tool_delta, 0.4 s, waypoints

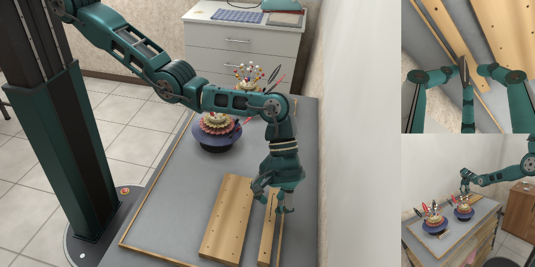R 176 586 456, 0 100 1, -24 -1 97, 32, tips 0 -24 152, 21 12 152, -21 12 153. Base. Camera 675, -1 63 78, 100 1 0

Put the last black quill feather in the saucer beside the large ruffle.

R510484503500499500500t500500500i500500500m500500500 B500500500
